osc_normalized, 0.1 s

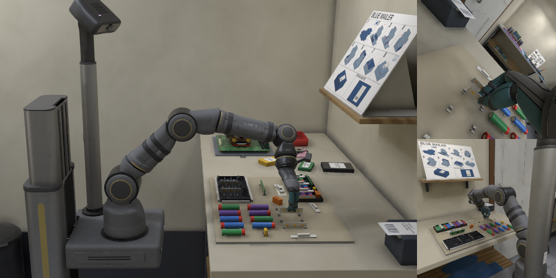R 564 -105 52, 0 -1 -100, 0 -100 1, 0, tips 13 34 104, 21 43 106, 5 44 105. Base. Camera 264 -1561 668, 4 96 -27, 100 -3 1

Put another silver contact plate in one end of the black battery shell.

[-0.060, 0.135, 0.019, -0.012, 0.010, -0.001, 1.00, 0.000, 0.000, 0.000, 0.000, 0.000, 0.000, 0.000, 0.000, 0.000, 0.000, 0.000, 0.000]
